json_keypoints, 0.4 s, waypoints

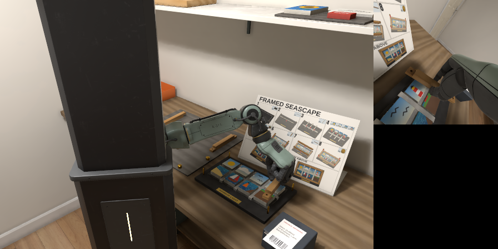R 39 -503 99, 0 1 -100, -70 -72 -1, 7, tips 20 39 148, 21 75 150, 8 54 76, -14 51 68. Base. Camera -776 -137 782, 88 -5 -47, -7 -100 -3
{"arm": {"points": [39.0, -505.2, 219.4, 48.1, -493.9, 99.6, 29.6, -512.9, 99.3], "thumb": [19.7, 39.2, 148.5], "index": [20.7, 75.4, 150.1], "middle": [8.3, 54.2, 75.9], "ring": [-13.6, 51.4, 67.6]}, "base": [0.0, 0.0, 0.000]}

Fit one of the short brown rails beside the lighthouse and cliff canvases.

{"arm": {"points": [14.9, -516.9, 201.1, 21.5, -508.3, 81.2, 5.8, -520.8, 81.1], "thumb": [20.6, 47.7, 145.8], "index": [21.9, 66.3, 147.7], "middle": [8.2, 53.4, 76.4], "ring": [-13.5, 51.0, 67.8]}, "base": [0.0, 0.1, 0.000]}
